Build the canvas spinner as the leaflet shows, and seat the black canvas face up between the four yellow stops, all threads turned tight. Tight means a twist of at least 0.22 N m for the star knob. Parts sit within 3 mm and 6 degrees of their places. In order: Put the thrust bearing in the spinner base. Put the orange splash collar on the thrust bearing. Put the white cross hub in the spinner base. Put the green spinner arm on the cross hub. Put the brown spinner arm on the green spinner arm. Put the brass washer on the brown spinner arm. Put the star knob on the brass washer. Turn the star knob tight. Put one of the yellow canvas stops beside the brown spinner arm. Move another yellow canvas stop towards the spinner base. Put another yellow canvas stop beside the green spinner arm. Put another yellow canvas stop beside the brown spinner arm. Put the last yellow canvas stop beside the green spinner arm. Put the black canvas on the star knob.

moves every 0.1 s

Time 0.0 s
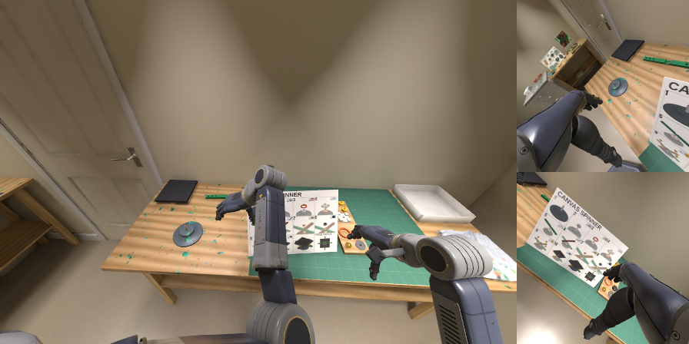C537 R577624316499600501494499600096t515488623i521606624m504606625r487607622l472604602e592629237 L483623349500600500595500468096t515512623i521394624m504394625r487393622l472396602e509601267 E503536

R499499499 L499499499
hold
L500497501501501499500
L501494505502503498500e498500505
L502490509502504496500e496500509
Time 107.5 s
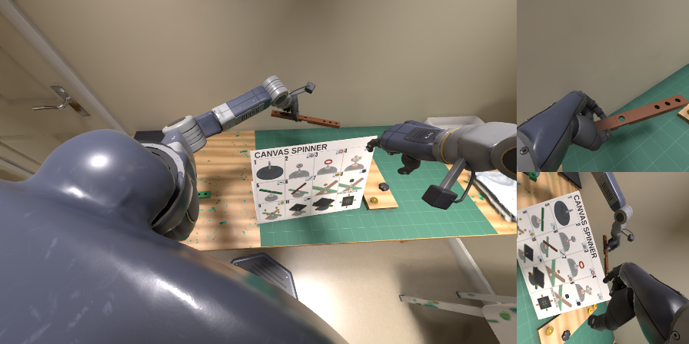C558 R580586313532592524439500580047t515505624i514589625m506544574r490540566l479539559e622575228 L542622400540592497483504401008t514469624i516437625m507456564r490459557l479459552e449590337 E534557

L500478499
L500490499m500499499r499499499l500499499
L500497498
hold
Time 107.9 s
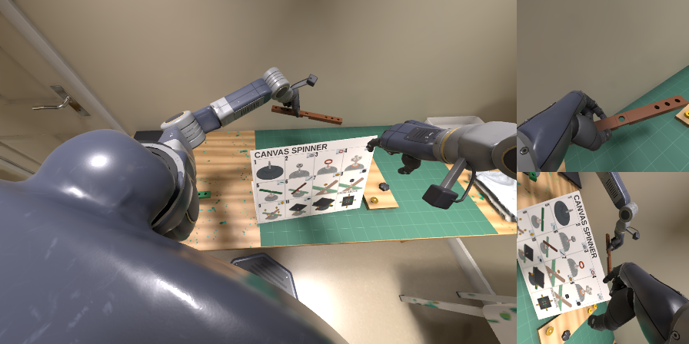C558 R580585313532592524439500580047t515505624i514589625m506544574r490540566l479539559e622575228 L542618400540592497483504401008t514469624i516437625m507455563r490458556l478458551e448587338 E534557

Li507537481r500498500
B500498502
B501491509
B502482520
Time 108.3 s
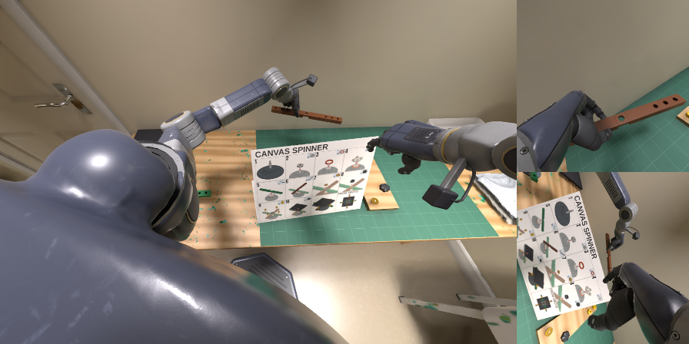C558 R580585313532592524440500580047t515505624i514589625m506544574r490540566l479539559e622575227 L543618399540592496483503401008t515469624i515437625m507455563r490457556l478458551e450587338 E534557

B504472530
B505463539
B507455547
B508449554
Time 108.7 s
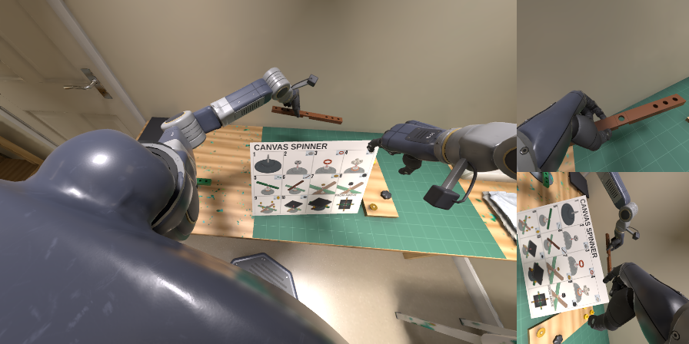C558 R580585313532592524440500580047t515505624i514589625m506544574r490540566l479539559e620575226 L543618400540592497483504401008t515469624i515437625m507455563r490457556l478458551e449587341 E534557

B509444561
B510439566
B511436569
B511434571
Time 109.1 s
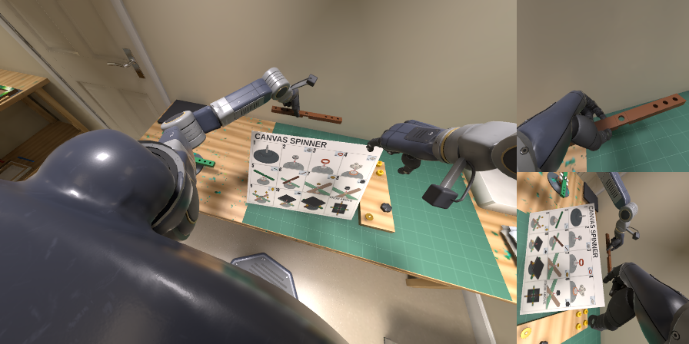C558 R580585313532592524439500580047t515505624i514589625m506544574r490540566l479539559e619575226 L543618400540592497483504401008t515469624i515437625m507455563r490457556l478458551e449587341 E534557

B511434571
B511435570
B511438567
B510442563
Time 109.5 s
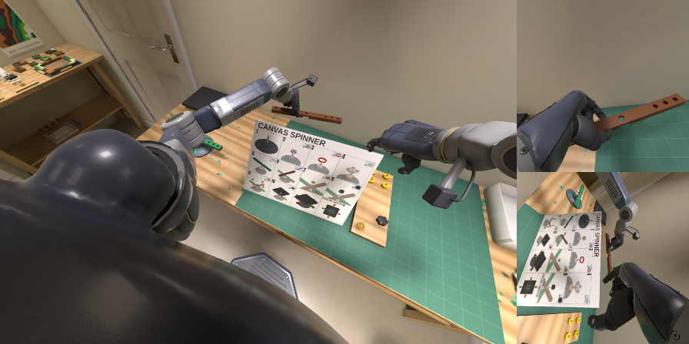C558 R580585313532592524440500580047t515505624i514589625m506544574r490540566l479539559e618575227 L542618400540592497483504401008t515469624i515437625m507455563r490457556l478458551e448587341 E534557

B509447558
B507453551
B506460543
B504468534
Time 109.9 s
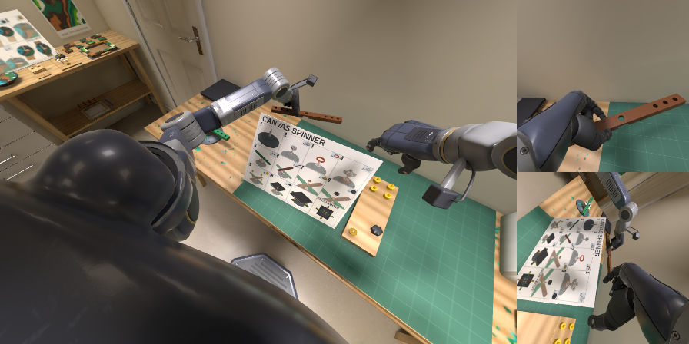C558 R580585313532592524439500580047t515505624i514589625m506544574r490540566l479539559e619575228 L542618400540592497483504401008t515469624i515437625m507455563r490457556l478458551e448587340 E534557

B503477525
B502487514
hold
hold
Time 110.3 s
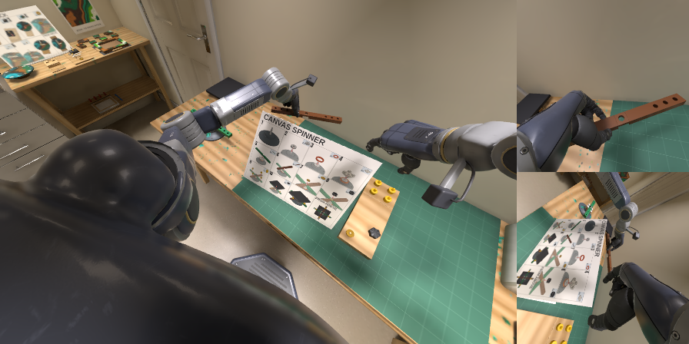C558 R580585313532592524439500580047t515505624i514589625m506544574r490540566l479539559e621575228 L542618400540592497483504401008t515469624i515437625m507455563r490457556l478458551e448587338 E534557

hold
Lt507463482
hold
hold
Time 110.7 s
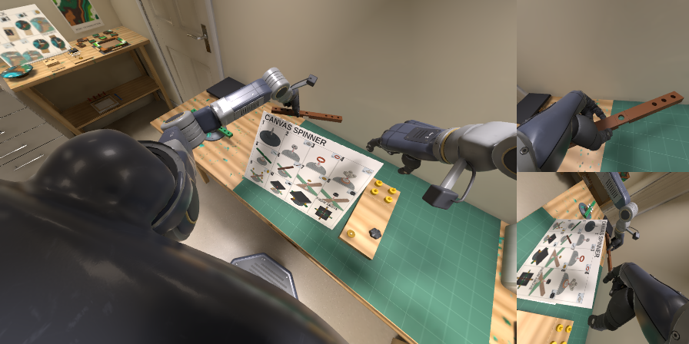C558 R580585313532592524440500580047t515505624i514589625m506544574r490540566l479539559e622575228 L542618400540592497483504401008t516469624i515437625m507455563r490457556l478458551e448587338 E534557

hold
hold
L490493500500498500500
L480489501500495499500
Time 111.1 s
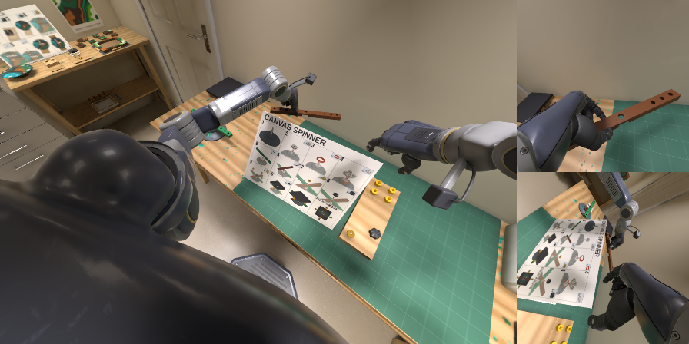C558 R580585313532592524440500580047t515505624i514589625m506544574r490540566l479539559e621575228 L540616400540592498485504401008t517469624i515437625m507455563r490457556l478458551e447587338 E534557

L467494503500491499500t504464483
L455503505500488499500e474509487
L450509506501487499500e472511483
L449511505501486499500e474513481
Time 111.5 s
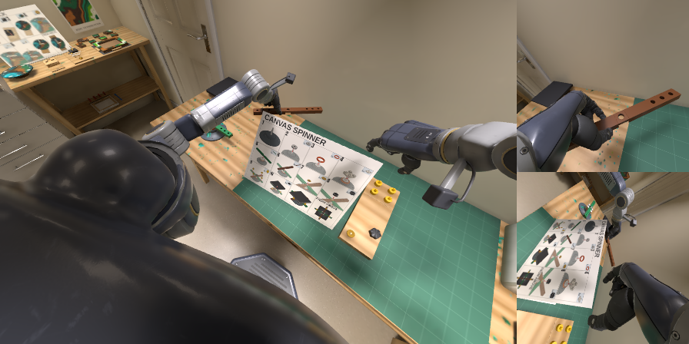C558 R580585313532592524439500580047t515505624i514589625m506544574r490540566l479539559e622575228 L520619403541591506504505400008t517469624i515437625m507455563r490457556l478458551e436590332 E534557

L450512505500486499500e477513481
L451512506500487499500e480513480
L451511505500487499500e482512480
L451511505500487499500e484511480
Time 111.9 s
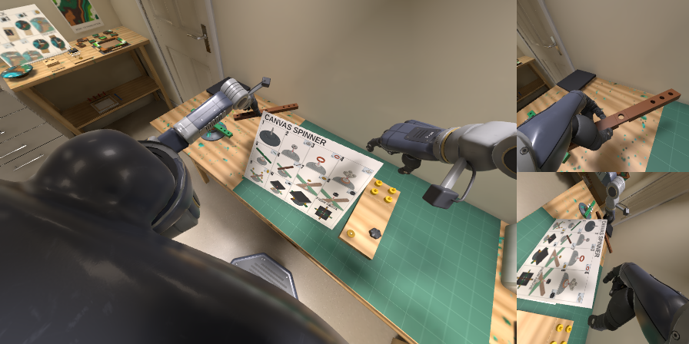C558 R580585313532592524439500580047t515505624i514589625m506544574r490540566l479539559e622575228 L498624406541590514525504403008t517469624i515437625m507455563r490457556l478458551e426596323 E534557

L451512505500487499500e486510480
L450511506500486499500t503464483i508537480e488509481
L451511505501486499500e490508482
L451511505501486500500e491507483
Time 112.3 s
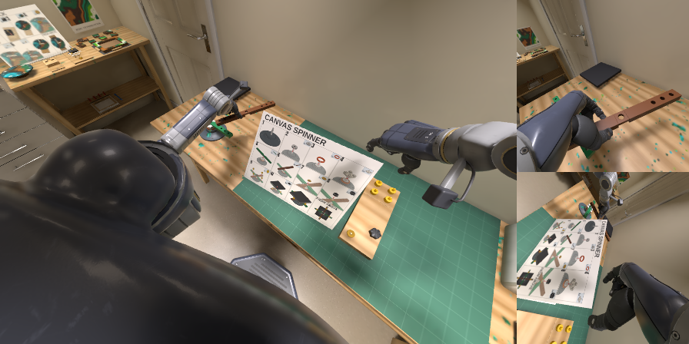C558 R580586313532592524439500580047t515505624i514589625m506544574r490540566l479539559e622575228 L476630410538589523544504410008t516469624i515437625m507455563r490457556l478458551e420601313 E534557

L451512505500487500500e493507485
L451511506500487499500e494506487
L451511506501486499500e495505488
L451511505501486499500e496504490
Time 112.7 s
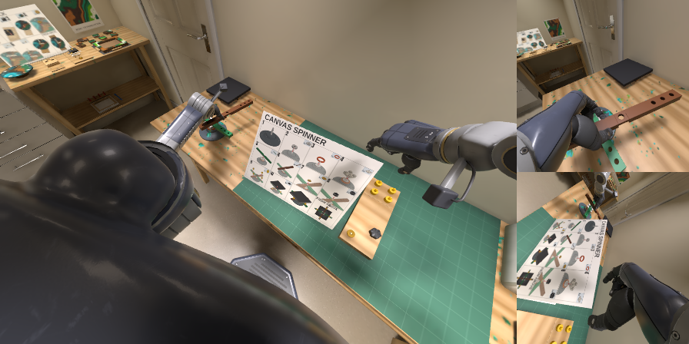C558 R580585313532592524439500580047t515505624i514589625m506544574r490540566l479539559e622575228 L454635413534589531562504422008t516469624i515437625m507455563r490457556l478458551e417603307 E534557

L452511505500487499500e497503492
L454510505500487499500e498502495
L463508504501489500500e499501497
L474505502501493500500
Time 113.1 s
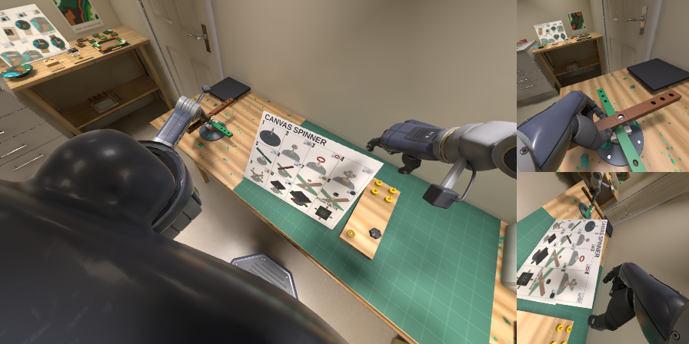C558 R580585313532592524439500580047t515505624i514589625m506544574r490540566l479539559e622575228 L436640416529588537575503434008t516469624i515437625m507455563r490457556l478458551e416604304 E534557

L487502500500496500500
L496500499t502464483i508538480
hold
hold
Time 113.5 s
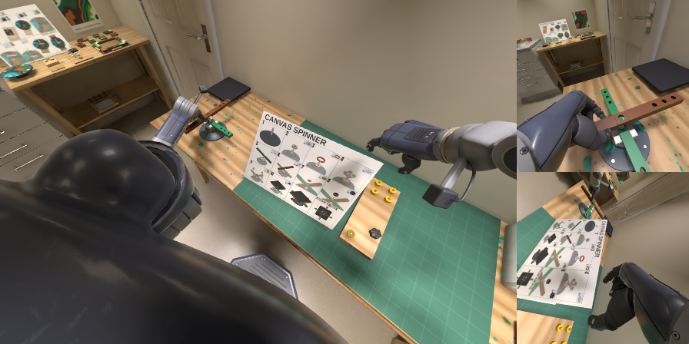C558 R580585313532592524439500580047t515505624i514589625m506544574r490540566l479539559e622575228 L433640416528588537576503435008t515469624i515437625m507455563r490457556l478458551e416604304 E534557

hold
hold
hold
L501499499500500501500
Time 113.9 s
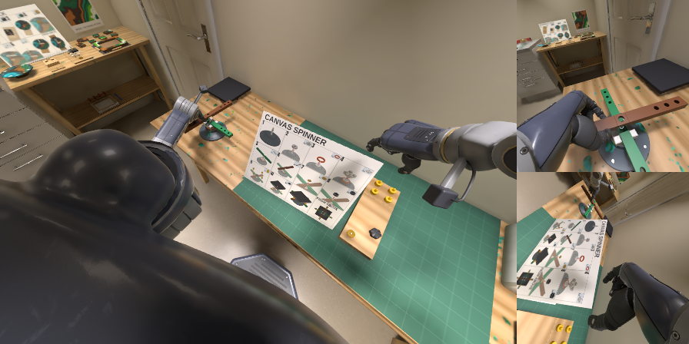C558 R580585313532592524439500580047t515505624i514589625m506544574r490540566l479539559e622575228 L433640416528588537576503435008t513469624i515437625m507455563r490457556l478458551e416604304 E534557

L502501498499500502500
L502506498499500502500
L501512499
L500515499
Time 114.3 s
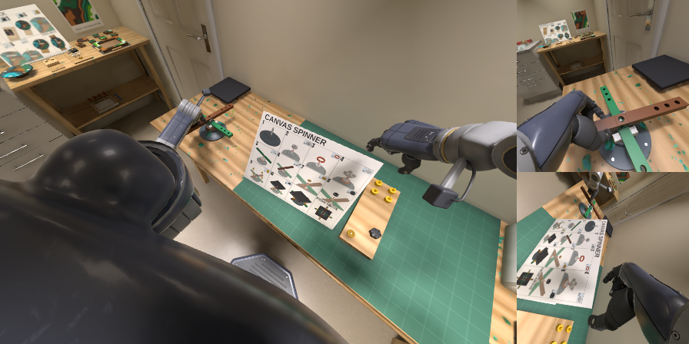C558 R580585313532592524439500580047t515505624i514589625m506544574r490540566l479539559e622575228 L434644416526590536576504435008t513469624i515437625m507455563r490457556l478458551e417605304 E534557

L499514498t507465483
L500510498
L501505499
L501502499
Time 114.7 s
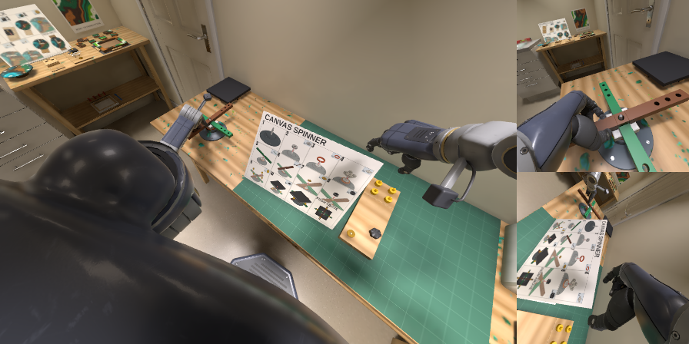C558 R580585313532592524439500580047t515505624i514589625m506544574r490540566l479539559e622575228 L434649416526589537576504435008t514469624i515437625m507455563r490457556l478458551e419607304 E534557

L500502499
L500501499
hold
hold
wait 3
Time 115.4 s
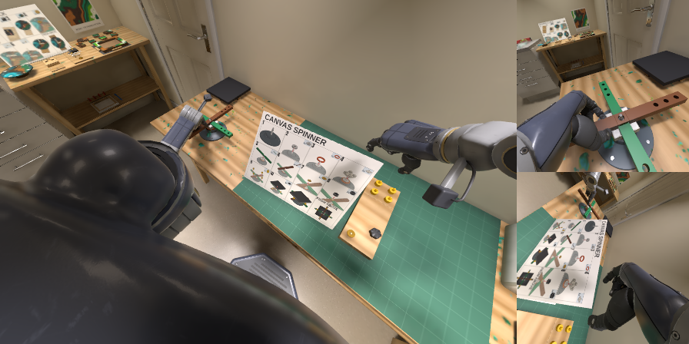C558 R580585313532592524439500580047t515505624i514589625m506544574r490540566l479539559e622575228 L434649416526589537576504435008t515469624i515437625m507455563r490457556l478458551e419607304 E534557

Lt504472489i506530487
Lt501490497i502511497
Lt500501500i500499500
Lt500502500i500498500
Lt500503500i500497500
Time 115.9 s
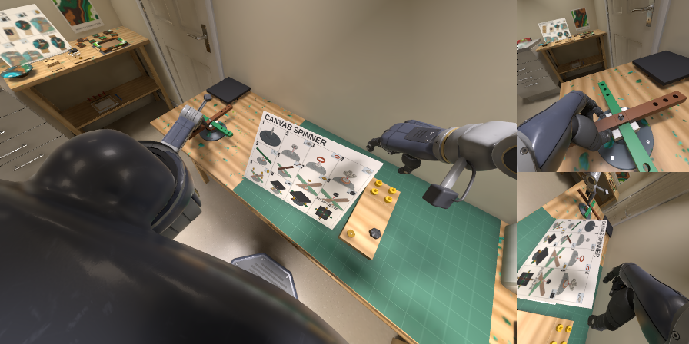C558 R580585313532592524439500580047t515505624i514589625m506544574r490540566l479539559e622575228 L434649416526589536576504435012t515471624i515434626m507455563r490457556l478458551e419607304 E534557

Lt500504500i500497500
Lt500505500i500496499m500502503r500502503l500502504
Lt500503500i500498499m500502507r500501503l500501503
Li500499500m499501508r500502506l501502506
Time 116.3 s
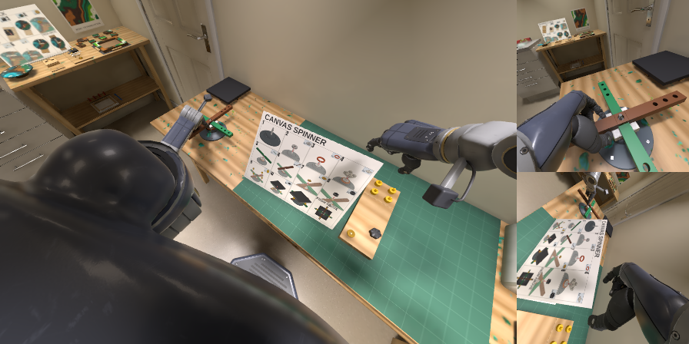C558 R580585313532592524439500580047t515505624i514589625m506544574r490540566l479539559e622575228 L434649416526589536576504435017t514475624i515431625m507456566r490458559l478460553e419607304 E534557

Lm499500506r500501503l501501503
Lm500500502l500500502
Li500501500m500500502r500500502l500500502
Lm500500502
Lr500500502
Lm500500502r500500502l501500502
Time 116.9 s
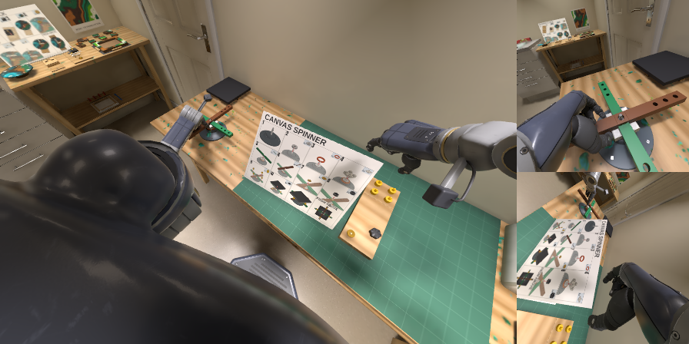C558 R580585313532592524439500580047t515505624i514589625m506544574r490540566l479539559e622575228 L434649416526589537576504435017t514476624i515430626m506457573r490459563l478461558e419607304 E534557

hold
hold
Lr500501501
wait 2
Lt501496501i500506500
hold
Lt500496500i500506500
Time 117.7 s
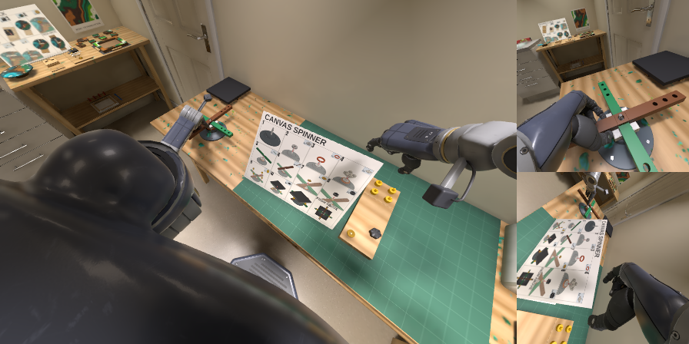C558 R580585313532592524439500580047t515505624i514589625m506544574r490540566l479539559e622575228 L434649416526589537576504435012t515473625i515435626m506457574r490460566l479461560e419607304 E534557

Lt500494500i500501500
Lt500498499i500503499
Lt501485496i502515495m500500499r500500499l500500499
Lt502479492i504524491m500500497r500500497l500500497
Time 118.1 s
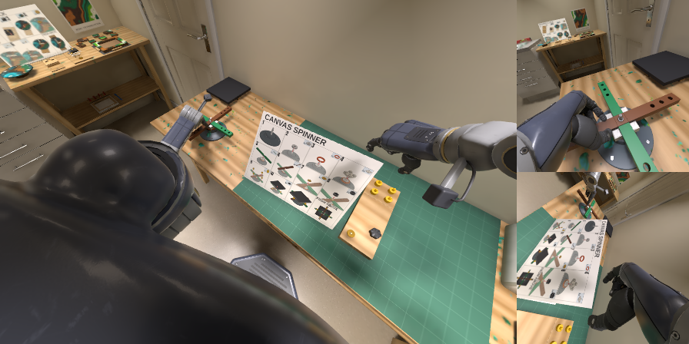C558 R580585313532592524439500580047t515505624i514589625m506544574r490540566l479539559e622575228 L434649417526589537576504435002t516466623i516441624m506457573r490460565l479461559e419607304 E534557

Lt501486496i502514496
Lm500500497r500500497
Li502511496m500500497r500500497l501499498
Lt501489496i502512495m500500497l501499498
Lt500488496i502513495m500500497r500499498l500499498
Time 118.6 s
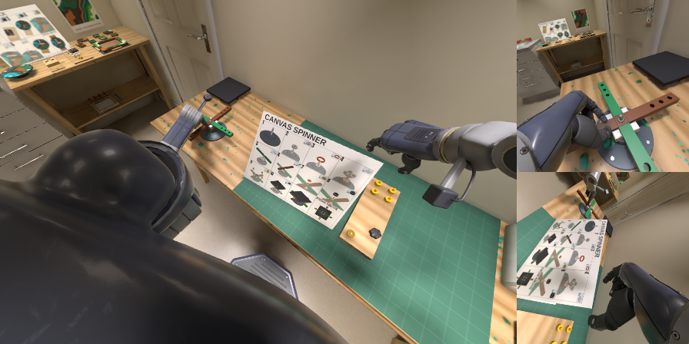C558 R580585313532592524439500580047t515505624i514589625m506544574r490540566l479539559e622575228 L434649417526589537576504435001t516465623i516442624m507457569r490460561l479460555e419607304 E534557

Lt501487495i503514494r500499498l500499498
Lt501485495i503515494m500499498l500500499
L500499499499499501500t501484494i503516493r500499499
L501496499499497504500t500483493i502517492
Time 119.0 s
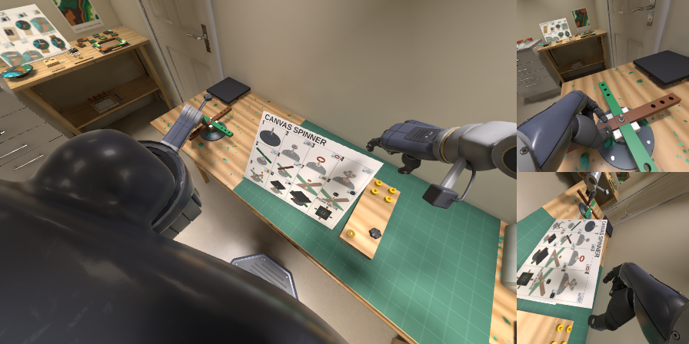C558 R580585313532592524439500580047t515505624i514589625m506544574r490540566l479539559e622575228 L434649416524590536577505436001t517465623i517442624m507456566r490459559l479460554e419607304 E534557

L501495499500497504500
L501497498500499502500t502481492i503519491m500500499r500499499l500500499
L500499498t501487495i502513495m500500498r499499498l500499498e499497502
L500501498t500488496i501512495m500500497e499497502
